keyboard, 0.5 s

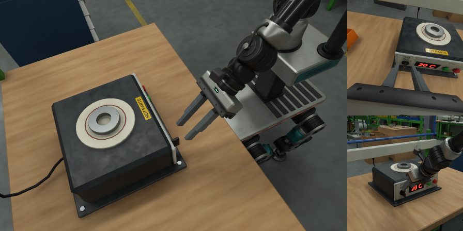R 5 591 346, -62 73 -29, -43 0 90, 42. Camera 707, -4 83 55, 100 5 0

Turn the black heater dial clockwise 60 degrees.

> a18 f37 s9
